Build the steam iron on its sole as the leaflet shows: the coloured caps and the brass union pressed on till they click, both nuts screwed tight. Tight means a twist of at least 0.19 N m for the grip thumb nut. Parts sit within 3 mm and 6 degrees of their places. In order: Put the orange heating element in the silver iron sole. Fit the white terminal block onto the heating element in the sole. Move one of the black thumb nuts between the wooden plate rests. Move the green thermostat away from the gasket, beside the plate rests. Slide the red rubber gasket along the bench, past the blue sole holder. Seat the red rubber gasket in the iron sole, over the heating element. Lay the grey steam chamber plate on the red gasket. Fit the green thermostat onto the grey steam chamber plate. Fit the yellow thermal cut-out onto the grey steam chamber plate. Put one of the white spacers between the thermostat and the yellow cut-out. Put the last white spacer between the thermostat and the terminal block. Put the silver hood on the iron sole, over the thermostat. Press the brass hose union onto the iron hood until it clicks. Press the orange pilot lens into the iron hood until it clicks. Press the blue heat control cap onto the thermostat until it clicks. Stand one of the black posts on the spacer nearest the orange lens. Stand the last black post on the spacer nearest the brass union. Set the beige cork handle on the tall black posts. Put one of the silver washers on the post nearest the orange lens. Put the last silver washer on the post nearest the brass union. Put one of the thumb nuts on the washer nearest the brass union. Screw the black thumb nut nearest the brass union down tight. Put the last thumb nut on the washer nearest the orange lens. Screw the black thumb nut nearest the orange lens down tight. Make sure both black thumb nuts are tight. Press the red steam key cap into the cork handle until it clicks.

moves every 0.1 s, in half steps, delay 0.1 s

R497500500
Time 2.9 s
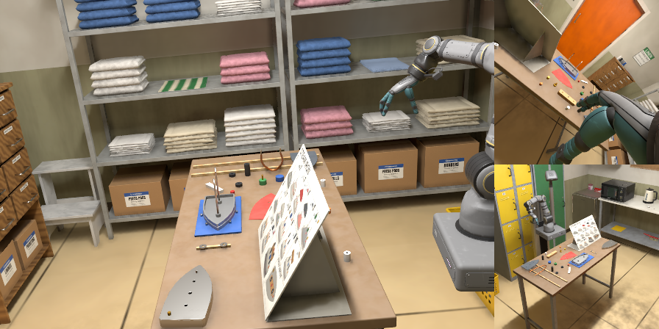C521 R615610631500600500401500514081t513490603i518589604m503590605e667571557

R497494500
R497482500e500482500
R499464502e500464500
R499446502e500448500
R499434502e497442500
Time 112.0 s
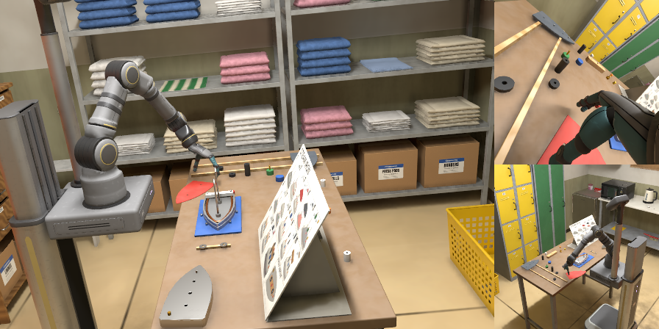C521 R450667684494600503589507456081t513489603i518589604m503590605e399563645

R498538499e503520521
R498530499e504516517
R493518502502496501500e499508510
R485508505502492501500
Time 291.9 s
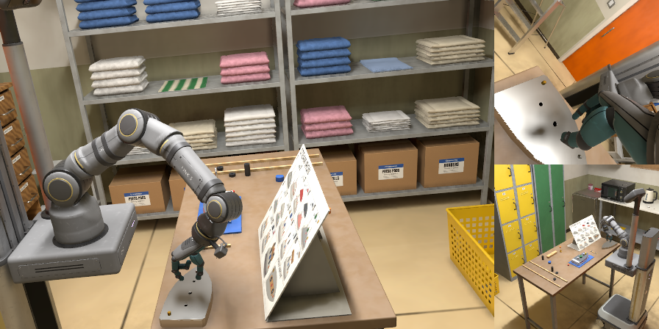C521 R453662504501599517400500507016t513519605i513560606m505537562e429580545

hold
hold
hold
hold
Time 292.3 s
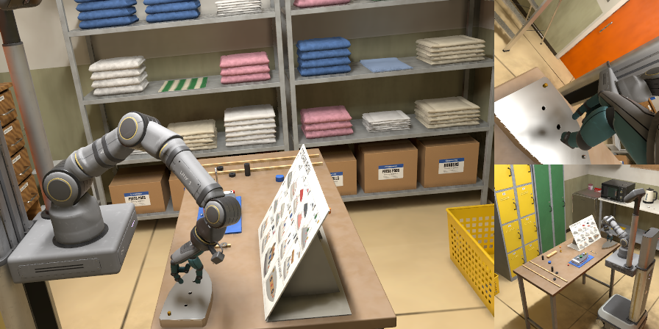C521 R453663502502598517401500511016t513519605i513560606m505537562e429581544

Rt499494501i499508500m500501504
Rt499478500i500521498m499510520
Rt500462493i501537492m497539534
Rt500459486i504538487m497565525
Ri503525488m499563506
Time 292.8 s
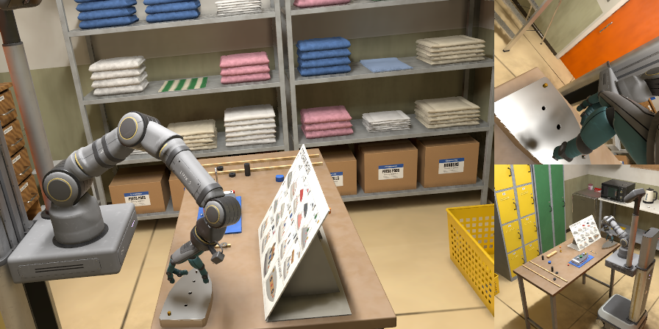C521 R453663502502598517401500511052t512499605i513581604m504547584e429581544

Rt500484489i504516490
hold
Rt500497496
R500502500
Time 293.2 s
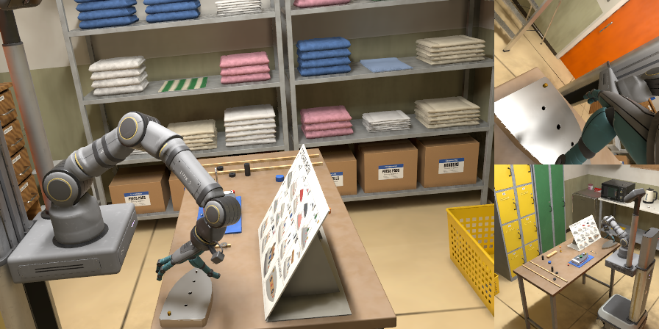C521 R453663502502598517401500511081t513469590i518610590m503610591e429581544

R503516500
R504530501
R504538501500502500500
R503540500
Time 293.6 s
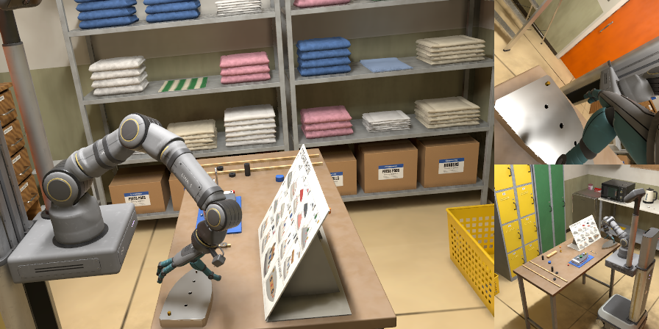C521 R453666502502598517401500511081t513469589i518610590m503610590e430582543

R500538500
R500538500
R500534500
R500530500
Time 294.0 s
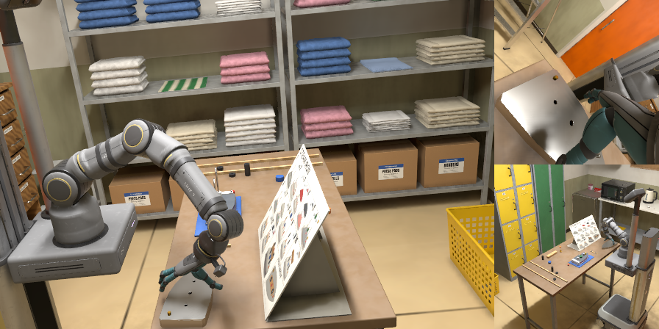C521 R453672502502598517401500512081t513469589i518610590m503610590e431586542

R500522500
hold
hold
Rt500502503i500497503m500498503
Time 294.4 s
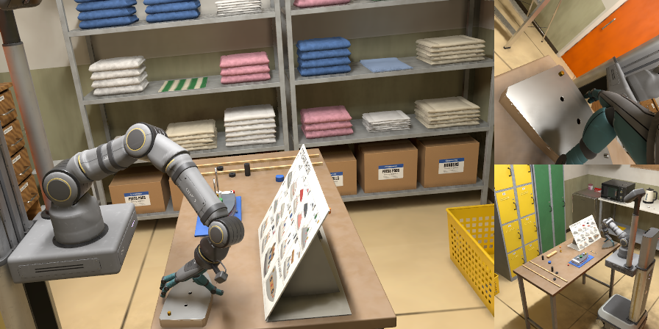C521 R453676503502598517401500512081t513469589i518610590m503610590e432588542

Rt500505505i500494505m500496505
hold
Ri500493505m500494504
Ri500498501m500494504
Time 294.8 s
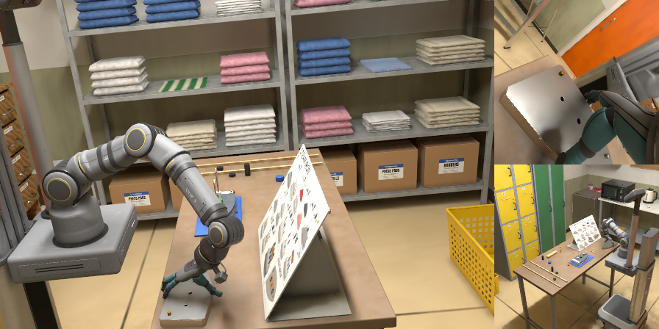C521 R453676503502598517401500512081t513473593i518606594m503607595e432588542

Rt500501501i500499500m500494504
Rt500502502m500495504
Rt500503502m500497502
Rt500504503i500501500m500500499
Rt500504503
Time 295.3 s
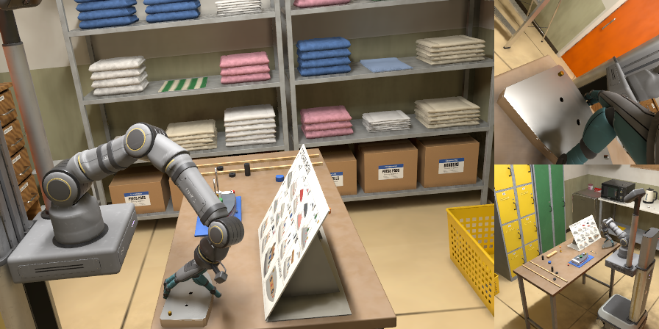C521 R453676503502598517401500512081t513478597i518605594m503601599e432588542

hold
Rt500503502
Ri500496502m500498501
Rt501510504i500490505m500495502
Rt501520506i499485506m500491502
Rt501523506i499486506m500491502
Rt501523506i500486506m501491503
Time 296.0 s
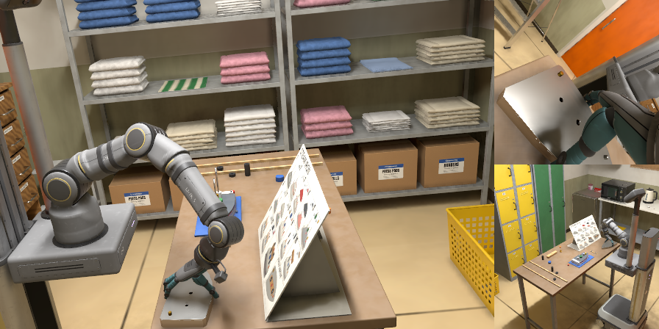C521 R453675503502598517401500512081t512482599i518601596m503599599e432588542

hold
Rm501491503
Rm500490502
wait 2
R501498498
R501492498
R501484498
R500478500
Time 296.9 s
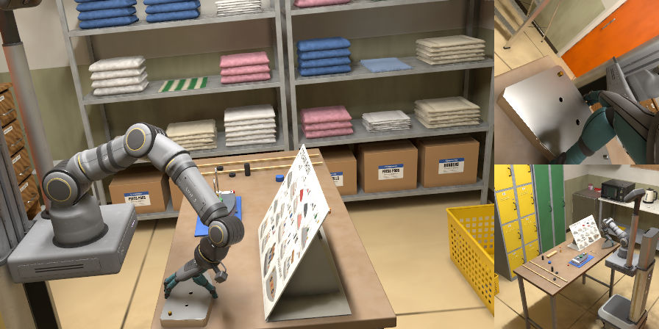C521 R453675503502598517401500512081t513484600i518601597m503599599e432588542

R500470500
R500468500
R498474499
hold
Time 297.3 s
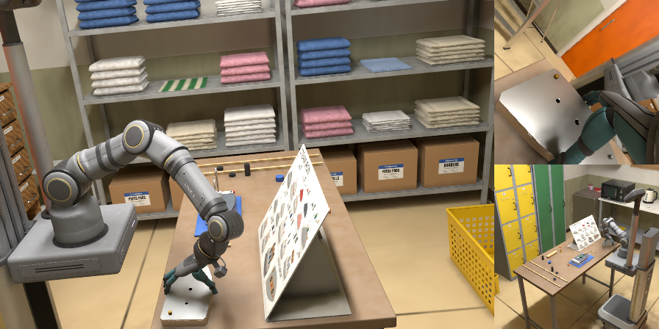C521 R453671502502598517401500512081t513484600i518600597m503599599e431586543

R500492500
hold
hold
hold
